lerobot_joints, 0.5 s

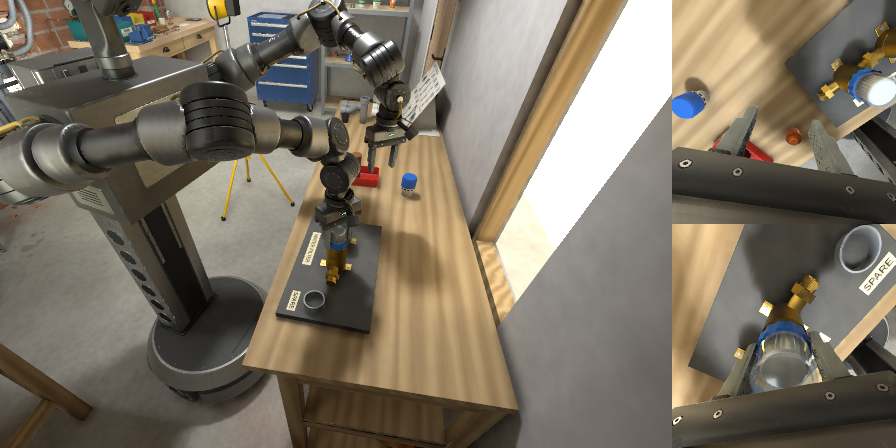R joints 109 -16 -125 69 -58 30 -148, 549 62 126, 0 0 -100, -55 -84 -1, 58. L joints 123 27 -131 85 -68 31 100, 590 307 231, 0 0 -100, -68 -73 0, 62. Torso joints 690. Base. Camera 742 -485 692, -26 70 -66, 93 37 4
{"right_j1.pos": 108.6, "right_j2.pos": -15.9, "right_j3.pos": -124.5, "right_j4.pos": 69.1, "right_j5.pos": -57.6, "right_j6.pos": 30.0, "right_j7.pos": -148.3, "right_grip.pos": 52, "left_j1.pos": 122.6, "left_j2.pos": 27.5, "left_j3.pos": -130.8, "left_j4.pos": 85.1, "left_j5.pos": -68.2, "left_j6.pos": 30.5, "left_j7.pos": 100.2, "left_grip.pos": 56, "t1.pos": 689.8, "forward.pos": 0.0, "left.pos": 0.0, "turn_left.pos": 0.0}

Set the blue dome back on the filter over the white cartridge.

{"right_j1.pos": 107.0, "right_j2.pos": -15.7, "right_j3.pos": -122.8, "right_j4.pos": 67.8, "right_j5.pos": -60.1, "right_j6.pos": 28.6, "right_j7.pos": -139.2, "right_grip.pos": 43, "left_j1.pos": 122.5, "left_j2.pos": 27.4, "left_j3.pos": -130.8, "left_j4.pos": 84.9, "left_j5.pos": -68.2, "left_j6.pos": 30.6, "left_j7.pos": 100.1, "left_grip.pos": 56, "t1.pos": 689.7, "forward.pos": 0.1, "left.pos": 0.0, "turn_left.pos": 0.0}
